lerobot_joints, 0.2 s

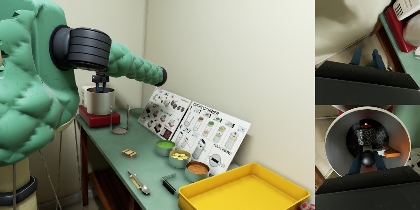R joints 74 15 -81 87 -106 93 14, 799 114 1070, 0 0 -100, 83 -56 0, 37. L joints 62 84 -70 136 -119 74 61, 589 420 1134, 40 4 -91, 9 -100 0, 32. Torso joints 849. Base. Camera -617 -657 1442, 93 23 -27, 26 -96 7
{"right_j1.pos": 74.5, "right_j2.pos": 15.3, "right_j3.pos": -81.0, "right_j4.pos": 87.3, "right_j5.pos": -105.7, "right_j6.pos": 93.3, "right_j7.pos": 14.1, "right_grip.pos": 33, "left_j1.pos": 62.3, "left_j2.pos": 84.0, "left_j3.pos": -70.4, "left_j4.pos": 136.3, "left_j5.pos": -119.1, "left_j6.pos": 73.8, "left_j7.pos": 60.8, "left_grip.pos": 29, "t1.pos": 848.8, "forward.pos": 0.0, "left.pos": 0.0, "turn_left.pos": 0.0}

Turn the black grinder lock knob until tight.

{"right_j1.pos": 73.0, "right_j2.pos": 15.1, "right_j3.pos": -79.0, "right_j4.pos": 87.4, "right_j5.pos": -107.4, "right_j6.pos": 95.0, "right_j7.pos": 41.2, "right_grip.pos": 1, "left_j1.pos": 62.2, "left_j2.pos": 84.0, "left_j3.pos": -70.4, "left_j4.pos": 136.3, "left_j5.pos": -119.1, "left_j6.pos": 73.8, "left_j7.pos": 60.8, "left_grip.pos": 29, "t1.pos": 849.0, "forward.pos": 0.0, "left.pos": 0.0, "turn_left.pos": 0.0}
